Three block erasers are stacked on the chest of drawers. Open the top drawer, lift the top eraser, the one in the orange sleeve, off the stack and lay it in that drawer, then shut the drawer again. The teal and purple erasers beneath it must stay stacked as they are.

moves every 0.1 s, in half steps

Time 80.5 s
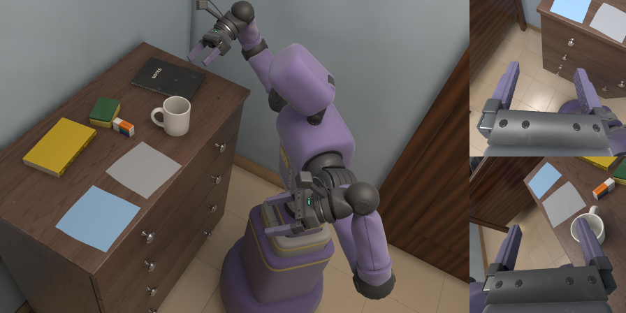C549 R500679484439542432446541574068e545706541 L543682368414551504509508599068e605707349

R502500502 L502498500
R504492502 L504492500
R504478502e504478502 L504480502e498482500
R506462501e504464500 L504464502e498466500
R504452502e508450501 L504452502e502454502
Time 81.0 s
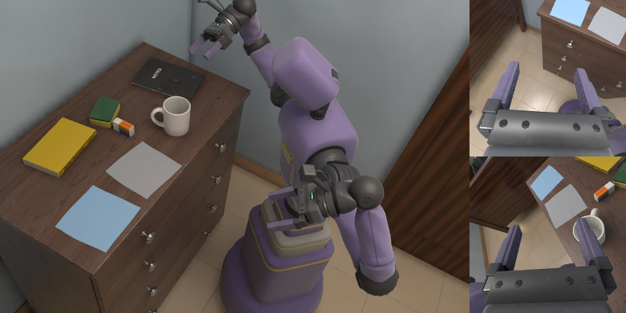C549 R500673484439542432446541574068e546701542 L543676368414551504509508599068e605702349

R502450500e515442505 L504448502e504448502
R502452500e515442505 L502450500e504450502
R500460500e506456501 L500460500e500460500
R500474500e498476498 L500476500e496476500
R500492500e498492498 L500492500e496494498
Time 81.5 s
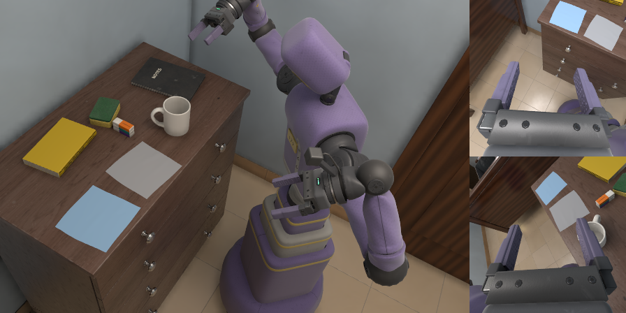C549 R500663483439542432446541574068e548688542 L543666368414551504509508599068e605691350

hold
hold
hold
hold
R501516506502504498482 L492514505500502500488
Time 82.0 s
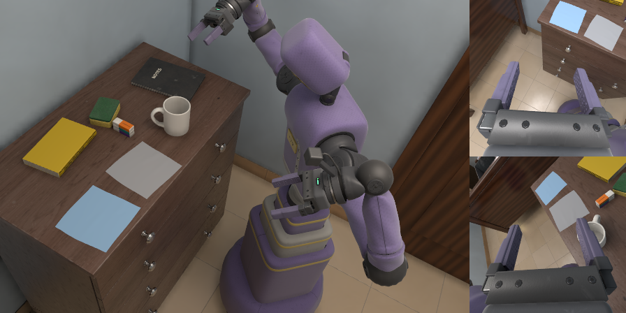C549 R500664484439542433446540574068e548688542 L543667368414551504510508599068e605691350

R495538509504510496500 L481534512500504500500
R485562508505518493500 L466558520502506502500
R477578506509524491500 L456576525502510502500
R470578501513528489500 L453584527502510502500
R470568497513530491500 L455582527502510502500
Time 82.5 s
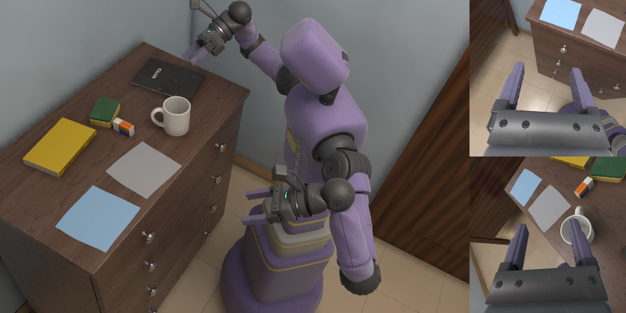C549 R493682485431552450466538586050e543701539 L531686374414550512517507598056e598707351

R475548495511526493500 L464568522502510502500
R479530492510518495500 L474552517502506502500
R481524492508514497500e511448511 L477544514502504500500
R479526494508516497500e492468499 L475546515502506500500
R471532491510524495500 L466562518502508502500
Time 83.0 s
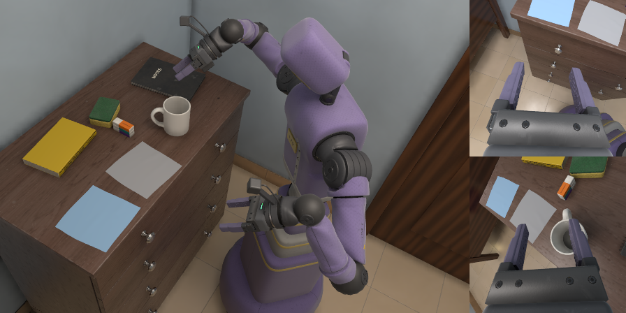C549 R486692482425559469485531594050e544693540 L522701379414548518524505597056e596720357

R462538484514528495500 L454580523502510502500
R457538476516530494500 L450588525502510500500
R457534474516532494500 L453588527502510500500
R459532474516532494500e440512430 L453588529502512502500
R459532476516532494500e451496437 L453588527502512502500
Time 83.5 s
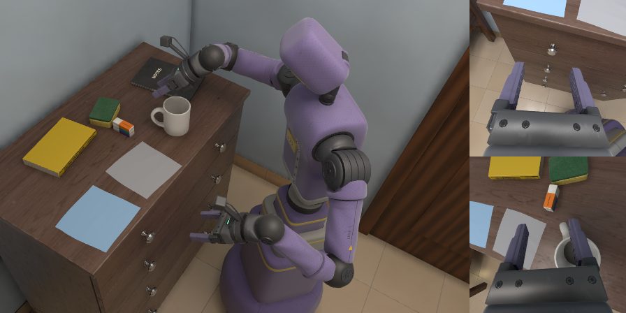C549 R473702476425566500515517597050e524701522 L507726386416547529534503594056e595732366

R459532476516532494500e457488438 L453588527502510502500
R459532474514532495500e461482436 L451588527502510502500
R459530474514530495500e465478433 L451588527502510502500
R461526476514528495500e471480435 L452588525502510502500
R472520481512524497500e480482446 L452586525502510502500
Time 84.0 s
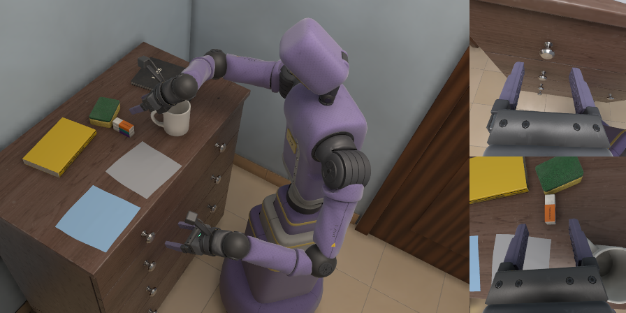C549 R462710469431567528541504591050e515696505 L494748393419545537542501591056e588740376

R483514488508516497500e488488459 L454580525502510502500
R491506495 L466562520502508502500
R500500500500502500500 L479540512
L490518505500502500500
L498504500
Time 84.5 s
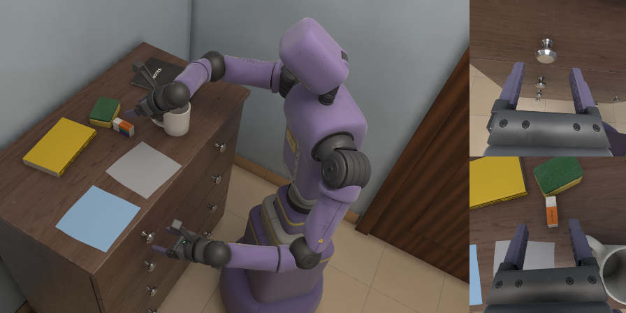C549 R459712467434567536548500588050e513694500 L485763398421543543548500588056e580741381

hold
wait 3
R504498502 L502496500
L504494500
R504498502
hold
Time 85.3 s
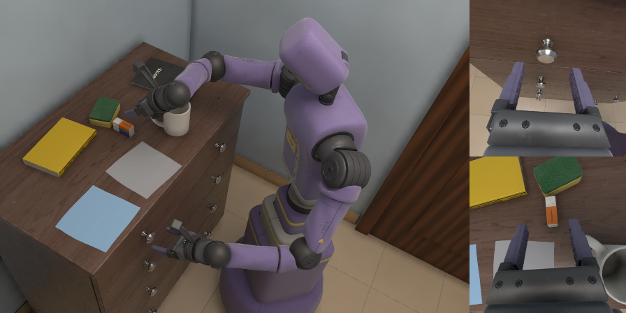C549 R460712468434567535547500588050e513694501 L485763397421544543548500588056e580741381

hold
L494504505
L485512512
L474518517
L468522519500500498500
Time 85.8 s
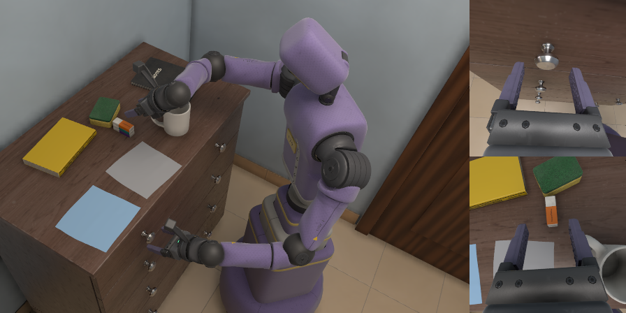C549 R460712468434567535547500588050e513694501 L481767400421544543548500588056e576741384

L470520517
L475514515
L481510512
L485508510
L491504507
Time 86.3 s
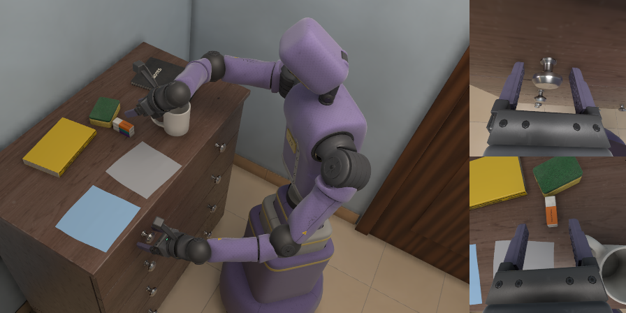C549 R460712468434567535547500588050e513694501 L474771403421544543548500588056e567739388

L496500504
L500500502
L502498502
hold
L502496502500500500460
L502496502500500500460
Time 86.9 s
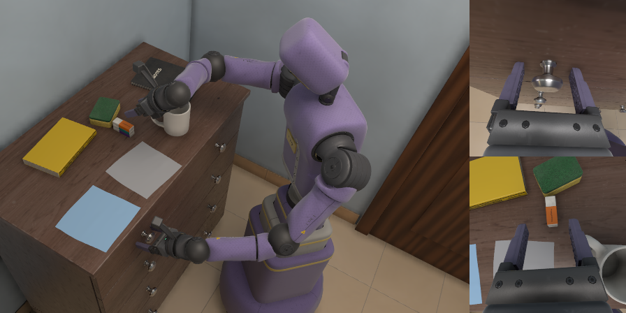C549 R460712468434567535547500588050e513694501 L473771404421544543548500588056e566739389

L502496502500500500460
L502496502500500500460
L502498502500500500460
hold
R502498502500500500492 L504498502
R502500500 L512498497
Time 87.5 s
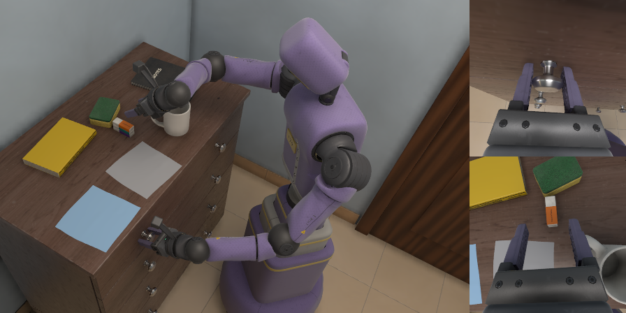C549 R460712468434567535547500588050e513694501 L473771404421544543548500588034e566739389

R502502502e500496500 L521498492
R502504504e500494502 L531498487
R504504502e500496500 L541498484
R504504498e497492494 L546498479
R502506500 L544498479
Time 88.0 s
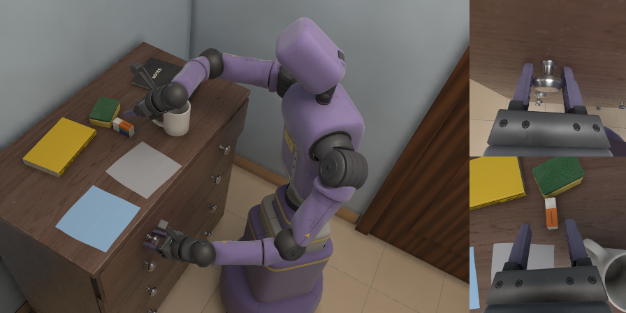C549 R458714468434567535547500588042e513693502 L478771401421544543547500588034e573741386

R500508504 L542498482
R497510506e500498498 L539498484
R497510506e500494498 L542498482
R498508504e500498496 L546498479
R500508502e497500490 L550498477
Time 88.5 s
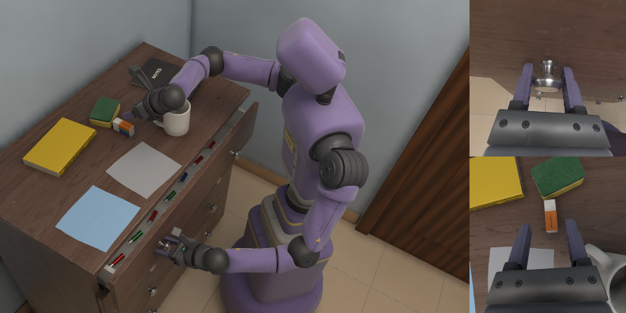C549 R456717470434567535547500588042e514692503 L487771396421544543547500588034e581742382

R500508502e497498492 L550498477
R498508502 L552498477
R498508504 L552498477
R498508504 L554498476
R498508504 L554498474
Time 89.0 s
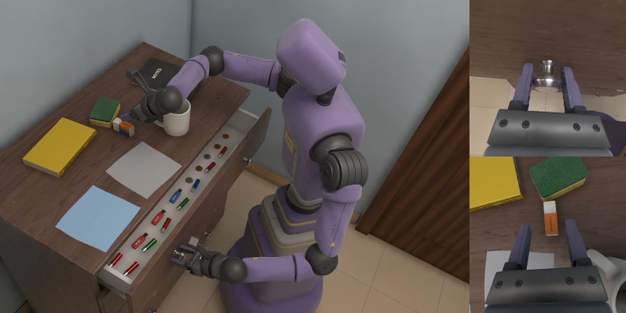C549 R454720471435567535548500588042e514692504 L498771390421544542547500588034e592742378

R500508502 L554498474
R500508502 L554498476e530494495
R498508502 L554498476
R498508504 L552498477
R498508504 L550498477
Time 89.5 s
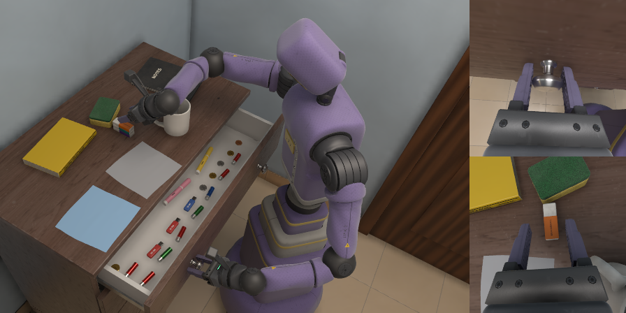C549 R453723472435567535548500588042e514693504 L509771384421544543548501588034e602740376

R498508504 L546498479
R500508502 L540498482
R500508502 L537496484
R500506502 L531498487
R502502502 L527498489
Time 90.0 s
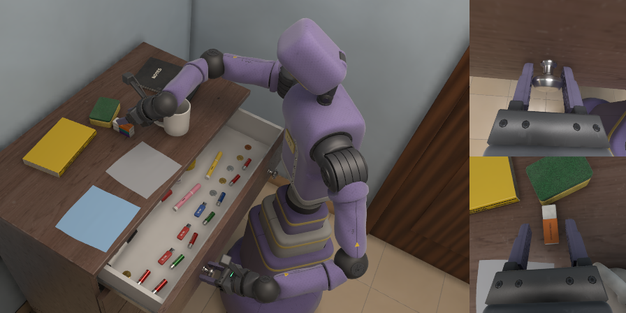C549 R451726472434567535547500588042e514694503 L517771380421544543548501588034e608738375

hold
hold
L514498497
R502498500
hold
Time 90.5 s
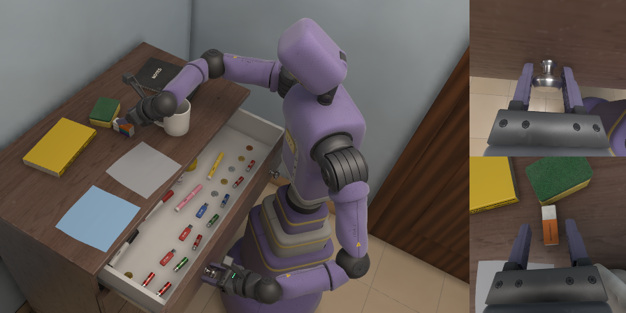C549 R451726473434567535547500588042e514694503 L518771379421544543548500588034e609737375

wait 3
R506496499
hold
R506496499
hold
hold
R500506500
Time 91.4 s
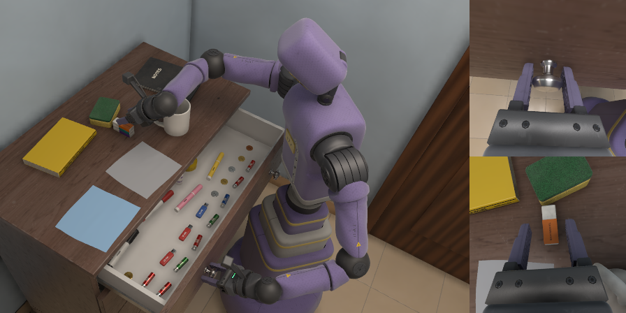C549 R451726473434567535547500588042e514694503 L518771379421544543548500588034e609737375

R496514502
R494522505
R495526507
R496522504
R502516502500500500500
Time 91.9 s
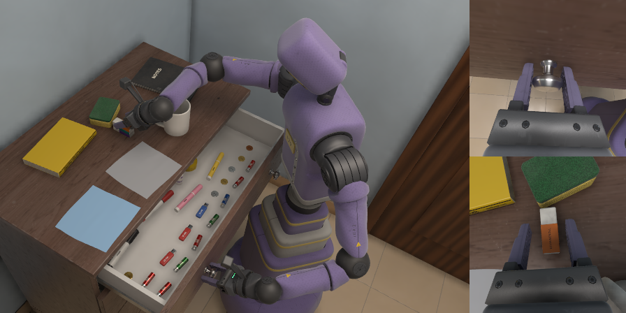C549 R449732474435567535548500588042e514697503 L518771379421544543548500588034e609737375

R504510500
R504504500
hold
hold
R506498499500500500460
R506498499500500500460 L514498497502500500500
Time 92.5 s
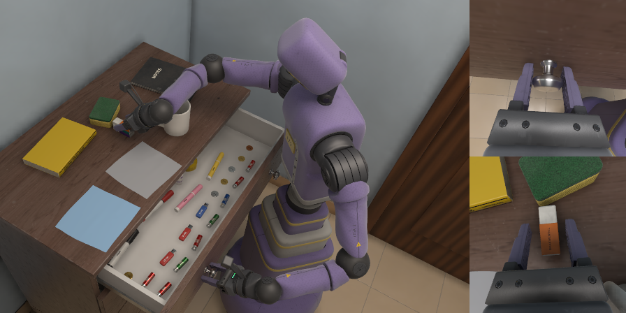C549 R449734474435567535548500588042e514698503 L518771379421544543548500588034e609737375

R504498500500500500460
hold
hold
hold
R506496499500500500472
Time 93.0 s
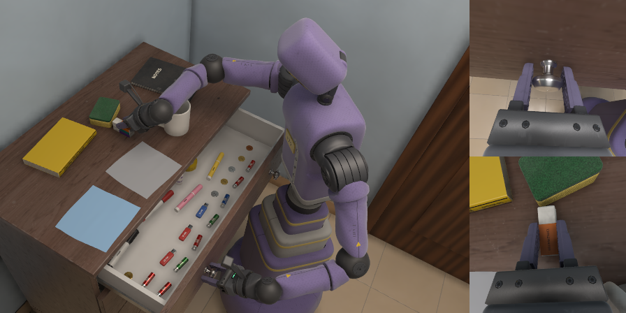C549 R449734474435567535548500588021e514698503 L518771379421544543548500588034e609737375

hold
R504496500
R504492500
R506484497
R514470495
R521458492
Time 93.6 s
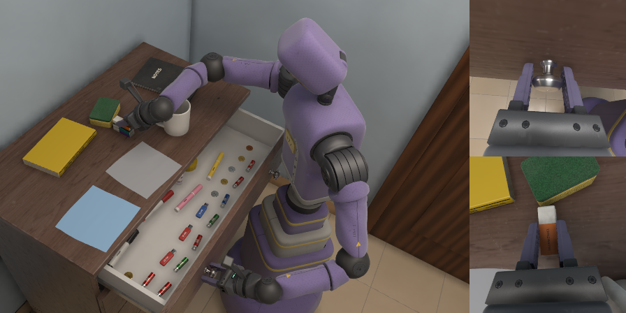C549 R450731473435567535547500588020e514697503 L518771379421544543548500588034e609738375

R521458490
R519466490
R514480495
hold
hold
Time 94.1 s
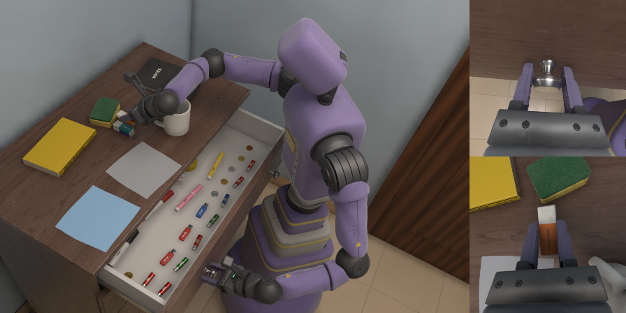C549 R453724472435567535548500588020e514694503 L518771379421544543548500588034e609738375

hold
R510500485500494500500
R521502466502486500500
R530504441504478500500
R538506422504470498500
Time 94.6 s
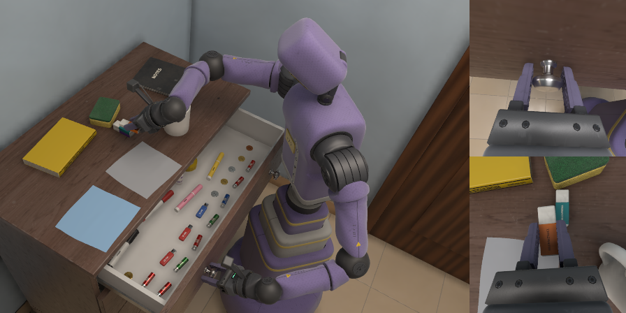C549 R457725462431567528536498593020e513694501 L518771379421544543548500588034e609738376

R543508415504466496500
R545508413506464497500
R545508411506464497500
R545508411506464495500
R547512411504464496500e497500450
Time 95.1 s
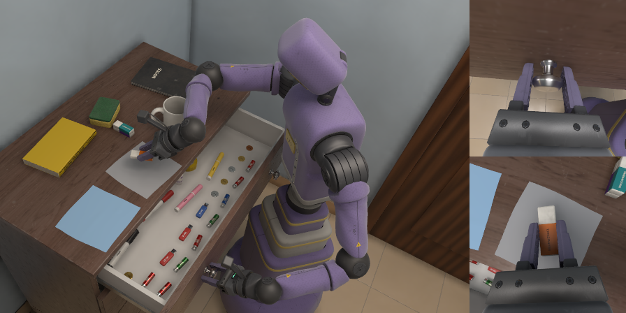C549 R469728438428569507502492600020e512696491 L518771379421544543548500588034e609738375

R549514408504466498500
R549514408504466498500
R549516406504464498500
R549516406504466498500
R549518410506466497500
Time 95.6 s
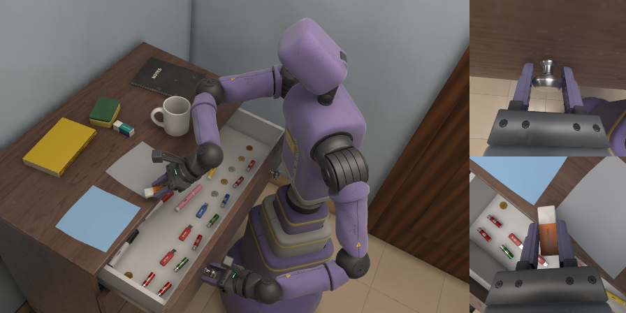C549 R481733412430570487470488595020e513697475 L518771379421544543548500588034e609737376

R544526423504468498500
R534538440502474498500
R517556470502482498500
R504572496502488500500
R499580510500492500500
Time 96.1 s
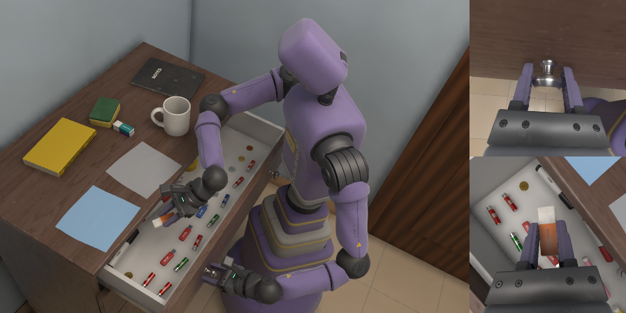C549 R486748401435572476452486587020e516704468 L518771379421544543548500588034e609737376

R497580512
R497580512
R497580512
R497574512e515528490
R499566512e512516485
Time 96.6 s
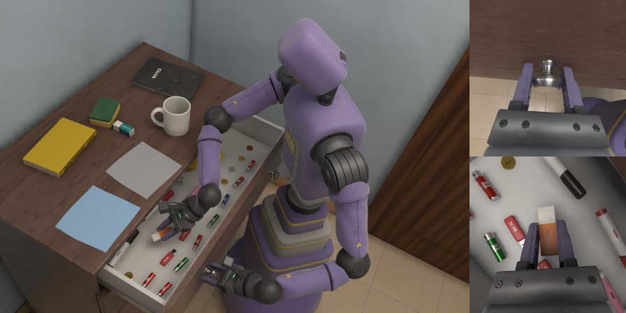C549 R485769404435572475452486587020e520715468 L518771379421544543548500588034e609738375

R499550510e512514485
R501536508e513510487
R503522506e509504487
R502512504e505500489
R502504504
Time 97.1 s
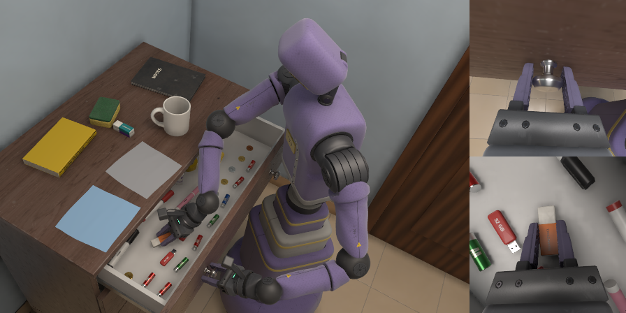C549 R484779405435572475452486587021e522716465 L518771379421544543548500588034e609737375

R502500504
hold
hold
R502500502502500498511
hold
hold
